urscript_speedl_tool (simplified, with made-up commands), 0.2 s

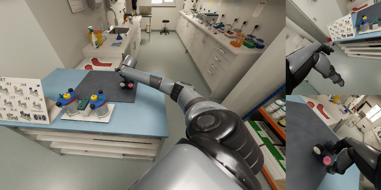R -114 497 678, 0 100 0, -18 0 98, 57, tips 17 10 123, 27 83 125, 6 83 125, -13 40 66. L -577 225 -125, 0 100 0, 62 0 -79, 96, tips 17 13 122, 29 -106 123, 6 -107 125, -18 -107 121. Base. Head -38 45. Camera 629, 0 71 71, 100 0 0

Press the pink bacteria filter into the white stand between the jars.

right: speedl(in_tool([-0.058, 0.066, 0.098, -0.01, -0.02, -0.08]), a=5)
right: rq_move(105)
right: set_thumb([0.000, 0.000, 0.000])
right: set_index([0.000, 0.000, 0.000])
right: set_middle([0.000, 0.000, 0.000])
right: set_ring([0.000, 0.000, 0.000])
left: speedl(in_tool([0.000, 0.000, 0.000, 0.00, 0.00, 0.00]), a=5)
left: rq_move(0)
left: set_thumb([0.000, 0.000, 0.000])
left: set_index([0.000, 0.000, 0.000])
left: set_middle([0.000, 0.000, 0.000])
left: set_ring([0.000, 0.000, 0.000])
set_base([0.000, 0.000, 0.00])
set_head([0.00, 0.00])
